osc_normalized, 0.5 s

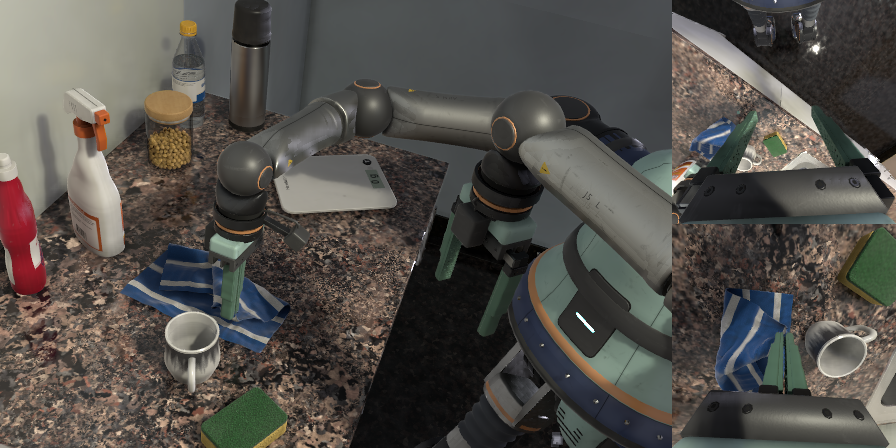R 548 -251 966, 8 8 -99, 74 66 11, 2. L 347 -27 1148, 0 0 -100, 0 100 0, 80. Camera 777 367 1684, -40 -66 -64, -90 42 13

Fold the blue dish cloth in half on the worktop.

[-0.161, 0.219, -0.142, 0.000, 0.000, 0.000, 0.93, 0.000, 0.000, 0.000, 0.000, 0.000, 0.000, -1.00]
